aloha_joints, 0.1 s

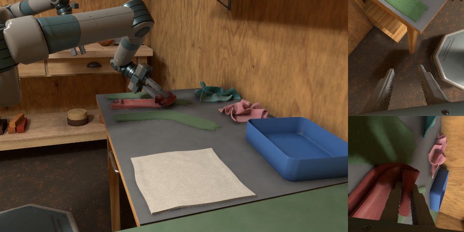R joints 102 -4 -126 91 -107 108 62, 654 -99 833, 45 -75 -49, 25 -42 87, 19. L joints 111 81 -87 134 110 -85 1, 421 335 970, 19 -29 -94, -82 -57 0, 48. Torso joints 566. Base. Camera 76 -1135 1203, 48 80 -35, 86 -51 3
[1.940, 1.413, -1.511, 2.346, 1.911, -1.476, 0.017, 0.38, 1.783, -0.073, -2.195, 1.593, -1.860, 1.878, 1.084, 0.15, 0.566, 0.000, 0.000, 0.000]

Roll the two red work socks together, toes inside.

[1.940, 1.413, -1.511, 2.346, 1.911, -1.476, 0.017, 0.38, 1.790, -0.072, -2.188, 1.598, -1.853, 1.881, 1.081, 0.25, 0.566, 0.000, 0.000, 0.000]
